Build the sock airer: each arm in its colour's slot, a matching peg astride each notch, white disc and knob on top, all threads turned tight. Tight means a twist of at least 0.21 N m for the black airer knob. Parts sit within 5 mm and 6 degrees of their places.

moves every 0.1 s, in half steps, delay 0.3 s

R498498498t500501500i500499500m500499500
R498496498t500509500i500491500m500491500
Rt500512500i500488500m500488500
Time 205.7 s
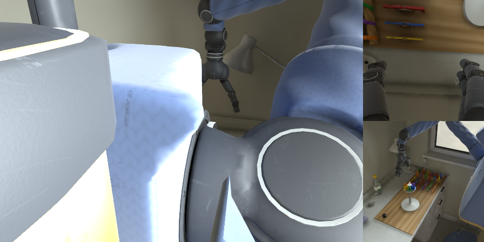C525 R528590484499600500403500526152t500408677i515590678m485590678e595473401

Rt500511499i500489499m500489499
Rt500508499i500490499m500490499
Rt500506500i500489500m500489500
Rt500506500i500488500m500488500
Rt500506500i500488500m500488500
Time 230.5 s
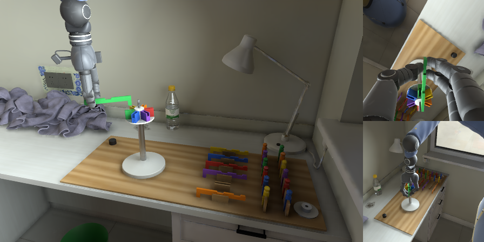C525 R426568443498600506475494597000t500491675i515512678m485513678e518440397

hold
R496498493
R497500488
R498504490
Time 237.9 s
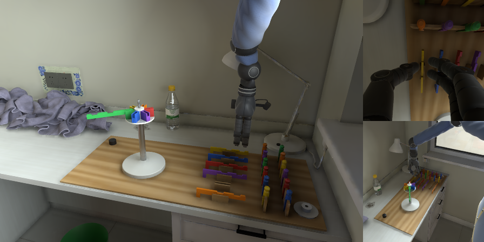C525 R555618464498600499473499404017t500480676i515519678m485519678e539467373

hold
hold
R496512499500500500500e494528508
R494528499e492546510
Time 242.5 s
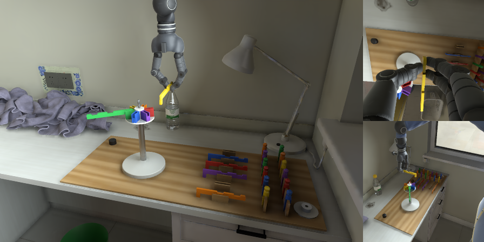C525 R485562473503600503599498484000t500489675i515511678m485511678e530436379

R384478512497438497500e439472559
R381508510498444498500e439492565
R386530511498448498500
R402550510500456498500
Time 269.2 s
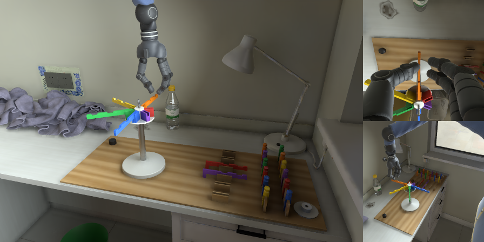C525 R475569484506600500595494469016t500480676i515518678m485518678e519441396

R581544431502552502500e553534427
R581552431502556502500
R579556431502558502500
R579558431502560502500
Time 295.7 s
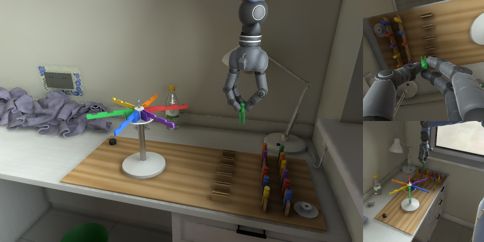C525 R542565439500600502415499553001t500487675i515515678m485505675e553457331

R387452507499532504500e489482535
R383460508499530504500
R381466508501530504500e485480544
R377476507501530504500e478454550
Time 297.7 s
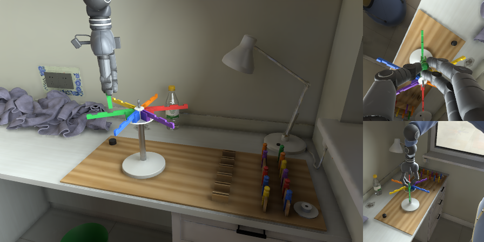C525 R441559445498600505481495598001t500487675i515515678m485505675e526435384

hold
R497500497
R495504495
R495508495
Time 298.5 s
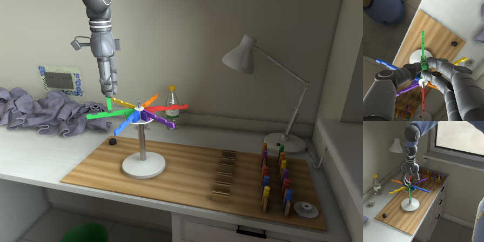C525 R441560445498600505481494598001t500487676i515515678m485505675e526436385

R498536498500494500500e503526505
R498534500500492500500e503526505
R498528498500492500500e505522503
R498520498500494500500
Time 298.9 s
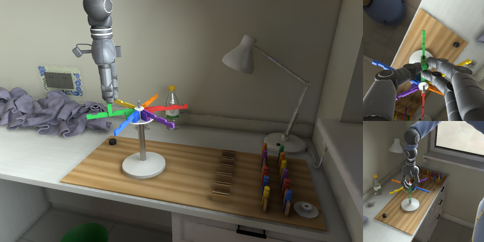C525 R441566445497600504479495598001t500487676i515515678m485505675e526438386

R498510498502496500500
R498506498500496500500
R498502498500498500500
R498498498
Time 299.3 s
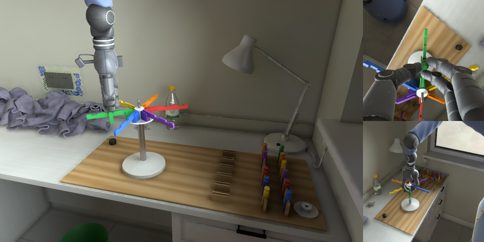C525 R441573445497600504474495596001t500487676i515515678m485505675e526443388

hold
hold
hold
R498478498
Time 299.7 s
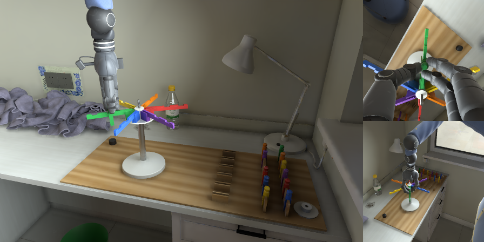C525 R441573445497600504472495596001t500487676i515515678m485505675e526443388

R498458498
R498442498e504468483
R495440497i500488495e504468483
R496444499e501468485
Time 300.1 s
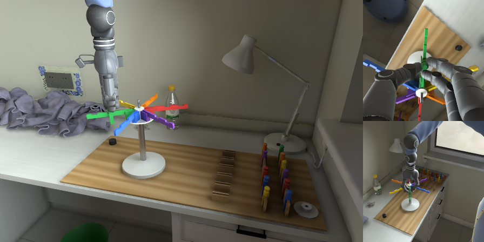C525 R441571445497600504473495596001t500487676i515515678m485505675e526442388

R496454499e503478487
R498472500
hold
hold
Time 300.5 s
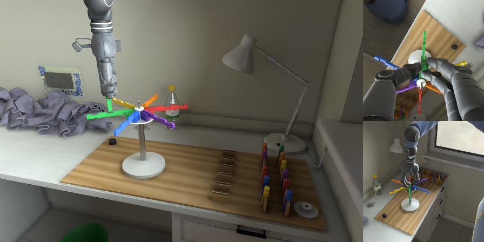C525 R441560445497600505473495596001t500487676i515515678m485505675e526435384

hold
hold
hold
R495498497
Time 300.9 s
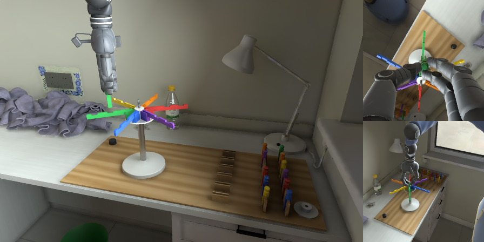C525 R441558445497600504472495596001t500487676i515515678m485505675e526433384

hold
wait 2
R495502497500508502500
R495506495501514504500
R497510495500512502500
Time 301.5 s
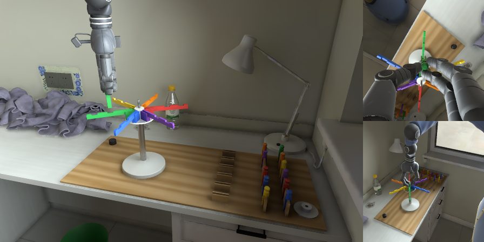C525 R441558445497600504472495596001t500487676i515515678m485505675e526434384

R499510496
R498512498
R498516498
R498522498500498500500
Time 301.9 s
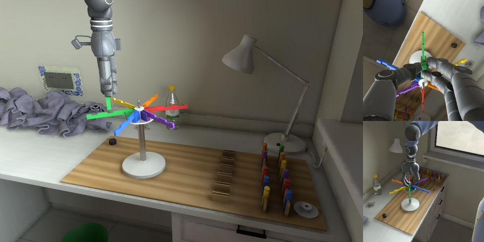C525 R441560445496600505480495598001t500487676i515515678m485505675e527436383

R498528498500496500500
R498534498500494500500e501520506
R498536498500494500500e501520506
R498530498500494500500e499518506
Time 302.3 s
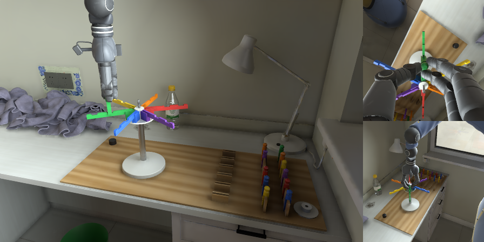C525 R441564445496600504479495598001t500487676i515515678m485505675e527438384

R498524498500494500500e501516504
R498514500502494500500e506516499
R498508498502494500500e502512500
R498502498e503506497
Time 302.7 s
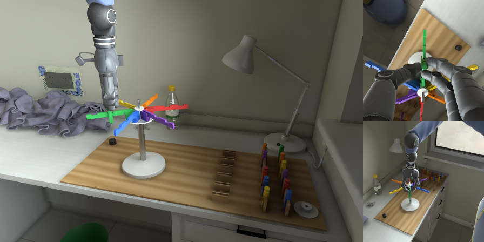C525 R441572445495600504475495597001t500487676i515515678m485505675e527442386

R496500499e503508497
hold
hold
Rt500505498i500491496
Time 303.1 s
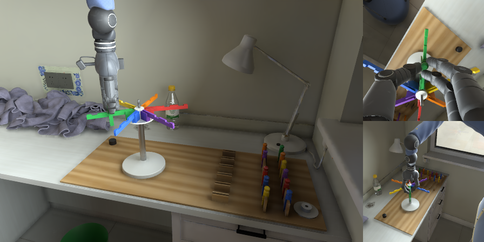C525 R441574445495600504471495596001t500487676i515515678m485505675e527443387

Rt500502500i500497499
Rt500499500i500501500m500501500
Rt500498500i500502500m500502500
Rt500497499i500503499m500504500
Rt500496500i500504500m500505501
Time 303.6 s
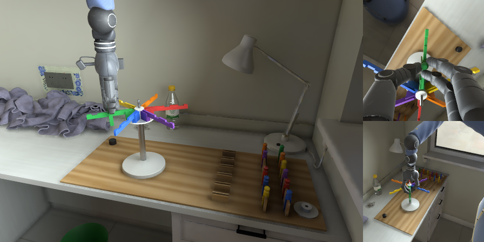C525 R441574445495600504471494596001t500486676i515515678m485505675e527443387

Rt500492500i500507500m500512502
Rt500494501i500504501m500513503
Rt500496501i500502500m500511502
hold
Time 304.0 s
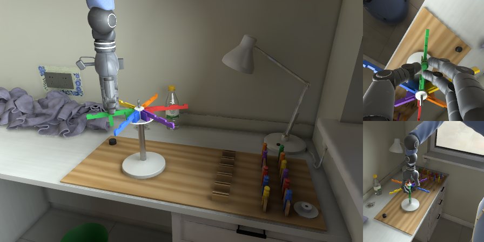C525 R441574445495600504471494596008t500483676i515519678m485508675e527444387

R498494498t500499500
R498474498
R502452498
R525434501500496500500e516466464
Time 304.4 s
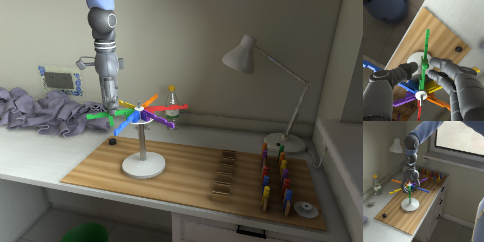C525 R441574445495600504471494596023t500477677i515523678m485521678e527444387

R556430502500492498500e528464444
R585446505498488498500e540480432
R606470507498486498500e545498426
R617488510500484498500e541504429
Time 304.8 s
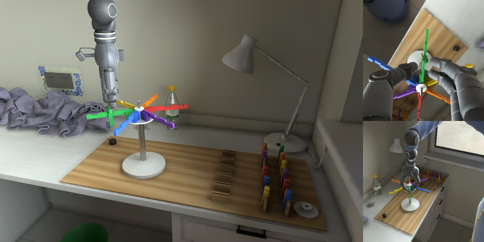C525 R443565445495600505470494595024t500476676i515523678m485522678e528439383

R617498510500480498500e535508437
R615506511499478496500e532512443
R613514509501478496500e528518451
R615520509501476496500e523518458
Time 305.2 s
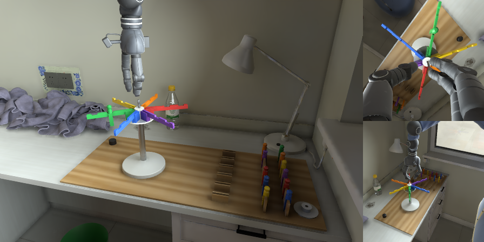C525 R464558447495600504461495592024t500476676i515523678m485522678e537436368

R614524507501474496500e519518465
R612528507501474496500e515520474
R610532508501474496500e512520481
R608538508499474496500
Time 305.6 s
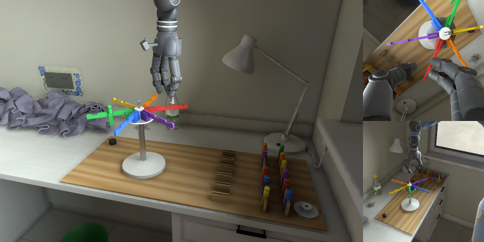C525 R490561449496600503446495584024t500476676i515523678m485522678e543439357

R607538509499474496500e513542487
R607542509501474496500
R606544507501474496500
R604544507501474496500
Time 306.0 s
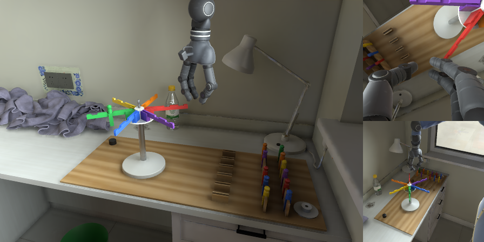C525 R514569451496600502431496572024t500476676i515523678m485522678e545442352

R604546507501474496500
R605546509501474496500e494522526
R605544509501476496500e489520535
R605544511502478498500e487526542
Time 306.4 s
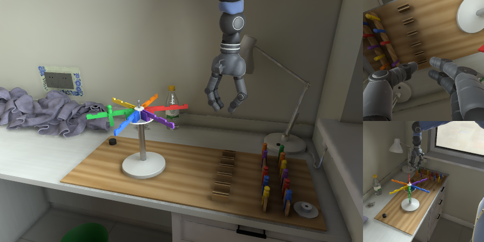C525 R540580454497600501417497555024t500476676i515523678m485522678e547451352

R605546509502480498500e485532544
R605548509501480496500
R602550508501482496500
R590552508501484496500e481572551
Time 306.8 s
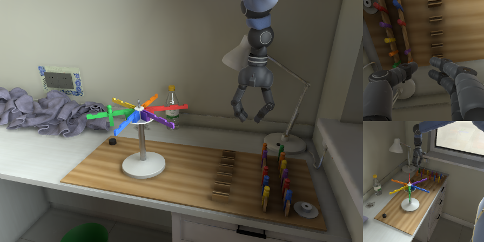C525 R560589455498600500409498542024t500476676i515523678m485522678e545454357

R577556507501488496500e480590548
R550552505e482588539
R523542501502498498500e486572528
R504522499e490544519
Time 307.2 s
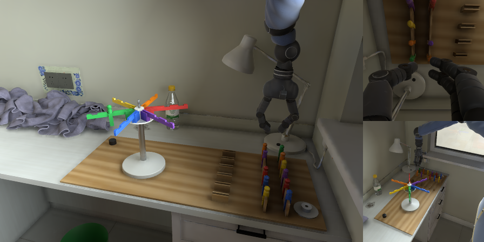C525 R583601457498600500404498529024t500476676i515523678m485522678e542463366

R498506498e491524516
Re493518516
hold
hold
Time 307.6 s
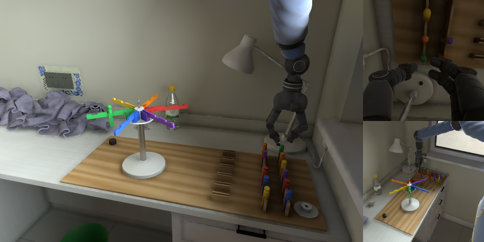C525 R590610458499600500403499526024t500476676i515523678m485522678e540475370

R496514499
R495532497
R495538497
R496532499
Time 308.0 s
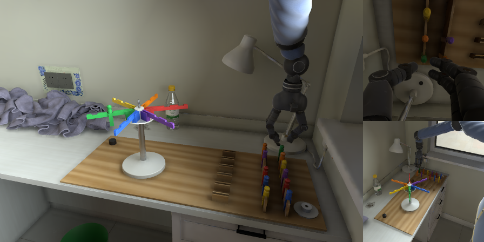C525 R590610458499600501403499526024t500476676i515523678m485522678e540476370

R495518497
R497502497
hold
R497496497t500504500i500496500m500497500
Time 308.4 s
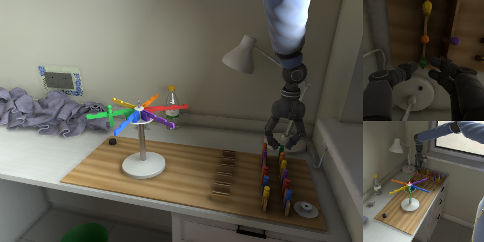C525 R590618458499600500403499526024t500476676i515523678m485522678e539481372

Rt500505500i500495500m500496500
Rm500496500
Rt500505500i500495500m500496500
Rt500505500i500495500m500496500
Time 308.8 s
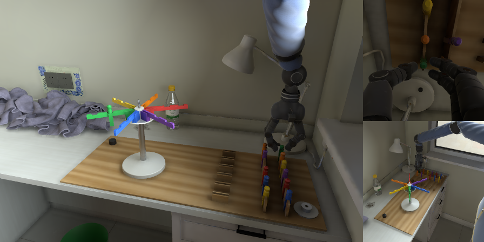C525 R590619458499600501403499526022t500477676i515522678m485522678e539481372

Ri500495500m500496500
Rt500499500i500499500m500496500
Rt500503499i500497499m500499500
Rt500508497i500495498m500497499
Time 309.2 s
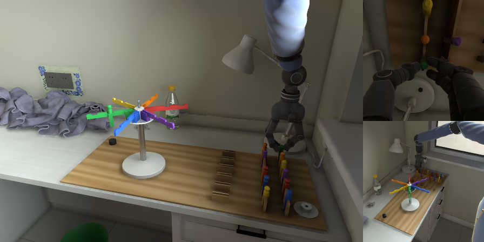C525 R590619458499600501403499526010t500483677i515516678m485517678e539481372

Rt500511495i500492496m500495497
Rt500510496
Ri500491497m500496499
Rt500509497
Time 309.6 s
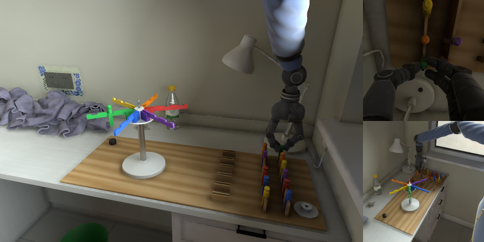C525 R590619458499600501403499526007t500485676i515515678m485514678e539481372

Ri500490497
hold
R495492497
R495472497
R495446497
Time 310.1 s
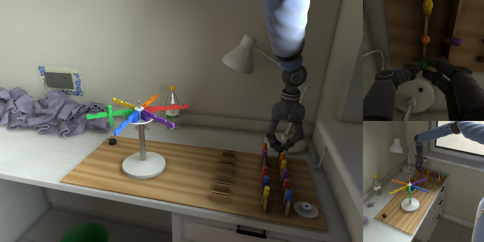C525 R590619458499600501404499526003t500486676i515515678m485508676e539481372

R491414498
R485396497498502500500
R466388495498506500500
R447390493500510500500
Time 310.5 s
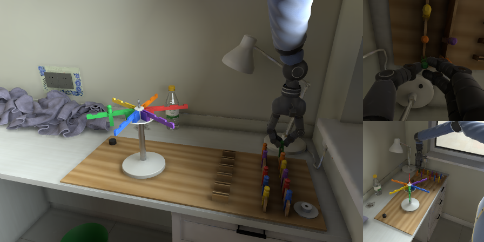C525 R590612458499600501403499526002t500487676i515515678m485508676e540478370

R434394490500514502500i500489496
R428400490498516502500t500507497
R423402493498518502500
R421404493498518502500e505462476
